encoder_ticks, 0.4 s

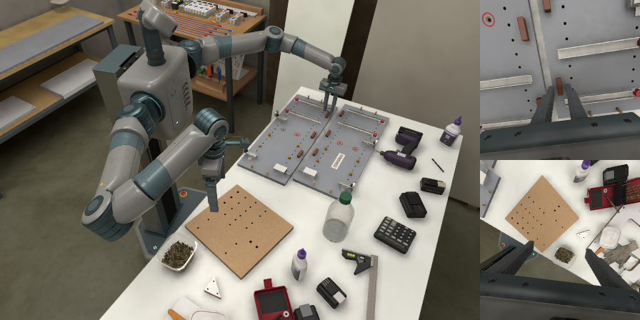R joints 102 72 -71 124 -69 113 -133, 425 -398 1164, 0 -1 -100, 18 -98 0, 122. L joints 85 49 -102 59 96 -74 -96, 705 525 859, 0 0 -100, -97 26 0, 28. Torso joints 721. Base. Camera 696 -1010 1971, -22 67 -71, 96 29 -2
3213,2863,1243,3454,1267,3335,532,122,3020,2607,883,2715,3135,1201,957,28,721,0,0,2048

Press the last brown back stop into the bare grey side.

3213,2862,1242,3453,1267,3335,532,122,3075,2643,880,2794,3131,1155,999,28,721,0,0,2048
